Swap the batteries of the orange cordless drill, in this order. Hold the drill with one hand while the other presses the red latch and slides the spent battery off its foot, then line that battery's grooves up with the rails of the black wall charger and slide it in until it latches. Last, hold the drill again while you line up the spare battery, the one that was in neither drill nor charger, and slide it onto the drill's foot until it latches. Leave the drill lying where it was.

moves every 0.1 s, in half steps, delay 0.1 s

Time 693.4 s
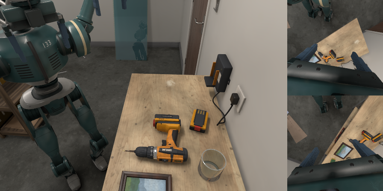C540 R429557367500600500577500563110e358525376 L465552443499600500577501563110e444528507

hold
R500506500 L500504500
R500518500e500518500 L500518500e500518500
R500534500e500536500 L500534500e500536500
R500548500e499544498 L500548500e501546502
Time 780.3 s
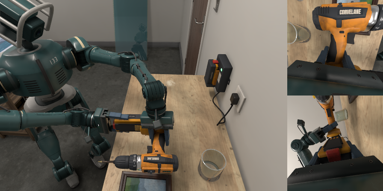C540 R481637368599504486497600506072e373596341 L509642348510596473404516521042e480605433

R510498500
R504498499
R501496502
hold
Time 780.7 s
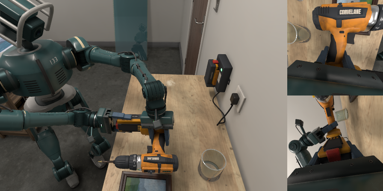C540 R484637368599504486497600506072e374596342 L509642348510596473404516521042e480605433

hold
R507498500
R516498499
R526498499
R529498500
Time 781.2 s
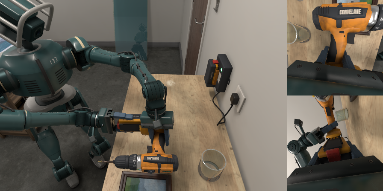C540 R486637368599504486497600505072e376598343 L509642348510596473404516521042e480605433

R533498499
R535498498
R535498498e523508520
R533498499e522504521
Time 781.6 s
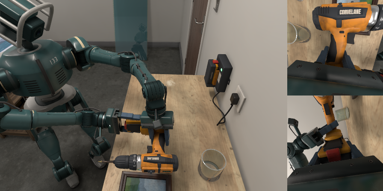C540 R494637367599504485497600506072e381600347 L509642348510596473404516521042e480605433

R533496499
R532498500 L498492501495498503500
R529498500
R524498500 L498492501496496501500
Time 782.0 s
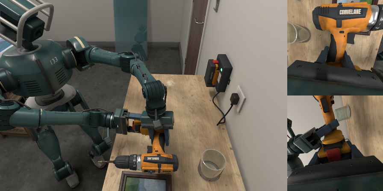C540 R502637367599504486497600505072e385602351 L509642348510596473403516520042e480605434

R522496500 L497492499496494501500
R519496499 L497492499497494502500
R519496499 L492490498497492502500
R518496498
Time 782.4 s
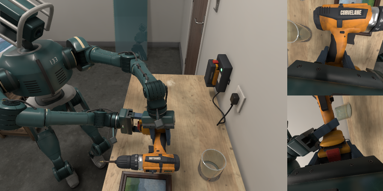C540 R505637367599503485498600506072e387604353 L510643348511595472403517518043e480605434

hold
hold
hold
R505496497
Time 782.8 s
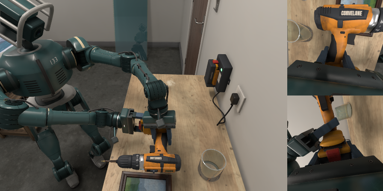C540 R506637367599503485498600506072e387604354 L511642348512595471403517518042e481605434

R498496497 L480490499499498503500
R491496497 L482490498499502503500
R487496499 L486490500499504503500
R486496500 L491490501499506503500
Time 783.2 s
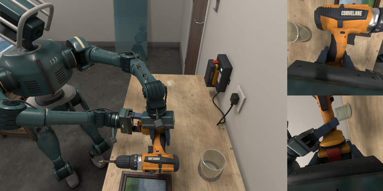C540 R504637367599503484498600507072e386603352 L509642348511595472403517518042e480605434

R484496501
hold
L503492505498506501500
hold
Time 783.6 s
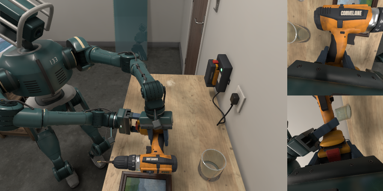C540 R503637366599504485497600507072e385603351 L508642347511595472403516519042e480605434

R492498503
R491500501497500499514
hold
hold
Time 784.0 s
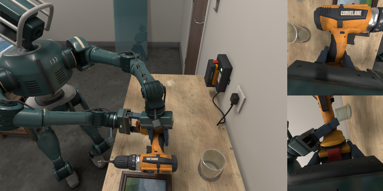C540 R502637366599504484497600506084e385603351 L509643348511595472404517521042e481605434

R497498502
R495498503
R479498505e494486494
R460498508
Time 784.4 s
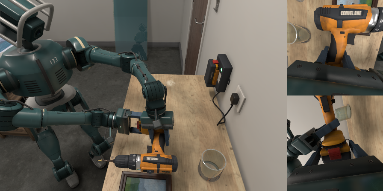C540 R502637367599503485497600506086e384603351 L509643348511595472404517521042e481605434

R443496509 L499492506
R435496510 L504496509
R433494512 L511502519497500502500
R433496512e466480475 L516508528497502502500
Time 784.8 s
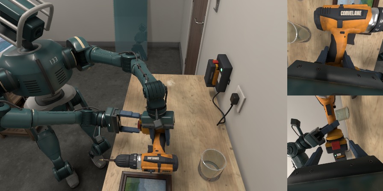C540 R488637369599504485497600506086e377597344 L510644349511595471404517521042e482606436

R439496510e469478480 L523516538497502502500
R445498511 L527520544496502501500
R449496510 L532524551
R452496508 L536526553498502501500
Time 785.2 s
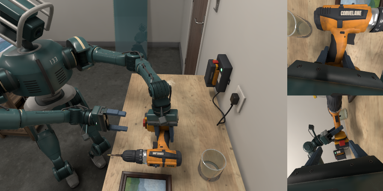C540 R475636371599504485497600506086e371594340 L516650358511595470404519523042e486610446

R457496507 L534528550
R461498507 L527528544497502502500
R467498505 L522526536
R476498504 L517524529
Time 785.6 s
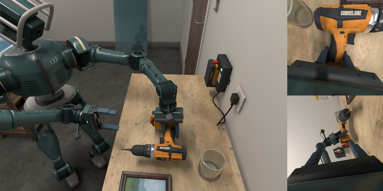C540 R467636372599503485497600506086e367593337 L523658368511595469405519524042e489615454

R485498503 L510522518498500501500e504508517
R489498502 L503522512e504506509
L499516506e502506503
L498510504e501508504
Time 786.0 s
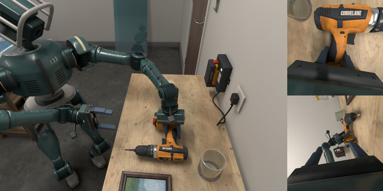C540 R465636372599503485497600506086e366593337 L525664370512595470405520524042e490617457

Le501500504
L497500499500500500522
hold
hold
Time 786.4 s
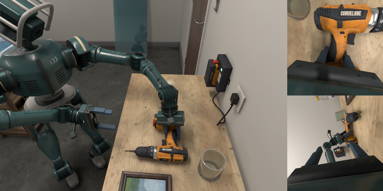C540 R465636372599503485498600506086e366593337 L525665370513594469405521524052e489617457

hold
hold
hold
hold
hold
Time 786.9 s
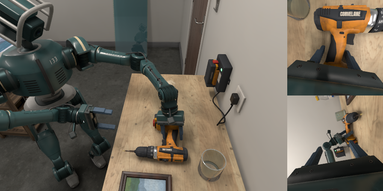C540 R465636372599503485498600506086e366593337 L525666370512594469405520524064e489617457

hold
hold
R502500499 L501504502
R502502499e501492502
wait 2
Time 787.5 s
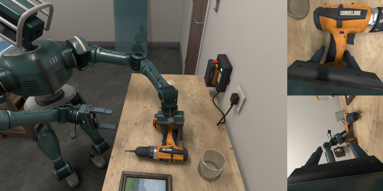C540 R465636372599503485497600506086e366592337 L525666370512595470405520524064e489618457

hold
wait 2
L498486501
L496468505
L494446509497502499500
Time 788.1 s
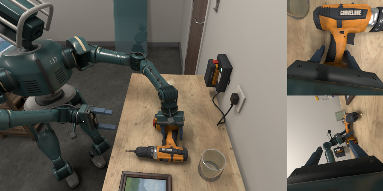C540 R465636372599503485498600506086e366593337 L525665370512595470405520524064e490616457

L491434511
L492426513
L492422513
L490420514
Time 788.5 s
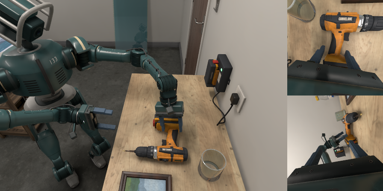C540 R465636372599503485498600506086e366593337 L523650373512594469405520525064e490611460

L491424516e500466510
L493438514e500468507
L495456511
L498474504
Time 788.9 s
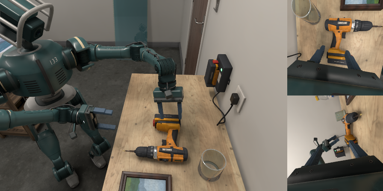C540 R465636372599503485498600506086e366592337 L521636376512594469405520525064e491605462

L499490503
L500496500
hold
hold
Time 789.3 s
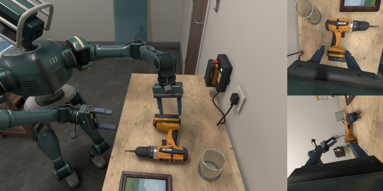C540 R465636372599503485498600506086e366593337 L521633377512594469405520525064e490604462

hold
hold
hold
hold
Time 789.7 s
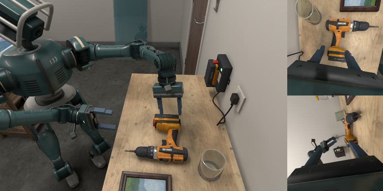C540 R465636372599503485498600506086e366593337 L521633377512594469405520525064e490604462

hold
hold
hold
hold
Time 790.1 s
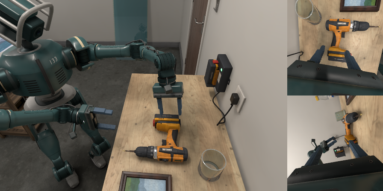C540 R465636372599503485498600506086e366593337 L521633377512594469405520525064e490604462

done
